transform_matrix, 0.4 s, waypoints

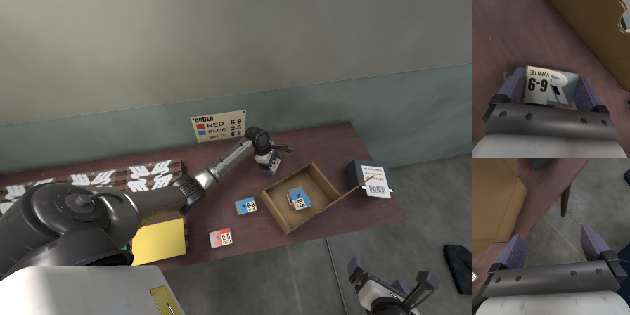R 456 -195 195, 64 22 -74, 33 -94 0, 94. L 567 241 22, 22 -47 -86, -91 -42 0, 85. Base. Camera 202 50 778, 31 37 -88, 77 -64 0
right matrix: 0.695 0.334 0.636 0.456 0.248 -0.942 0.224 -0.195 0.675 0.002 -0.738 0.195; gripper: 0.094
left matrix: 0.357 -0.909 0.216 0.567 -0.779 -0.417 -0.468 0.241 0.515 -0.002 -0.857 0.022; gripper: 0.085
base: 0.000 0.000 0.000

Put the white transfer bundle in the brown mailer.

right matrix: 0.694 0.337 0.636 0.457 0.251 -0.942 0.224 -0.195 0.675 0.004 -0.738 0.195
left matrix: 0.358 -0.908 0.218 0.567 -0.780 -0.419 -0.465 0.237 0.514 -0.003 -0.858 0.051; gripper: 0.077
